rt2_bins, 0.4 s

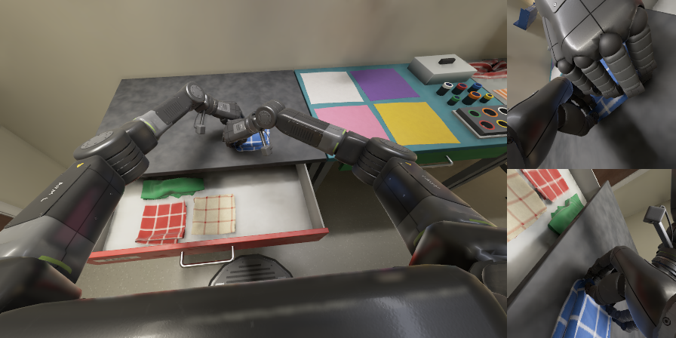R 548 20 857, 36 5 -93, -3 100 4, 0, tips 14 41 122, 21 55 125, 4 55 124, -13 52 122, -27 54 109. L 648 22 858, 33 -10 -94, 1 100 -10, 1, tips 16 -43 122, 21 -59 124, 4 -59 124, -12 -56 122, -28 -58 109. Base. Head -5 56. Camera 71 -6 1412, 54 -5 -84, -9 -100 0

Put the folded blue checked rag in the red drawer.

0 127 127 131 128 128 128 255 128 127 129 128 128 128 128 128 128 128 127 127 128 127 128 127 127 131 128 128 128 255 128 128 128 128 128 128 128 129 128 128 129 128 128 129 128 128 128 128 128 128
